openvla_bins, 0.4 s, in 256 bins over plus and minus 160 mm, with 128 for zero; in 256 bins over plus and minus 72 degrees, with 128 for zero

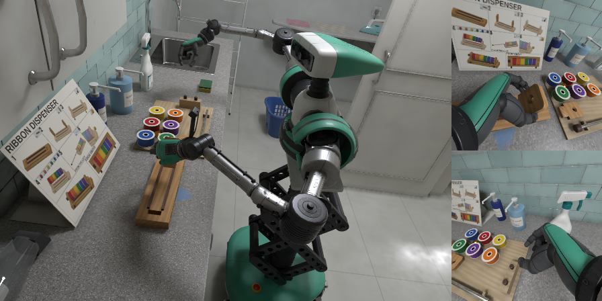R -181 -400 1540, -13 99 -6, -99 -13 -3, 16, tips 15 25 124, 15 68 125, 6 44 74, -10 40 66, -22 39 60. L -180 -2 1107, -3 13 99, 100 -1 3, 55, tips 15 -12 124, 24 -81 126, 6 -83 125, -10 -43 56, -22 -42 51. Base. Camera 1725, 13 -80 -59

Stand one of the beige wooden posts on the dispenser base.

128 128 128 128 128 128 43 128 128 128 128 128 128 128 128 128 128 128 128 128 128 128 118 171 68 156 133 130 107 128 129 128 128 128 128 128 127 128 128 128 128 128 128 128 128 128 128
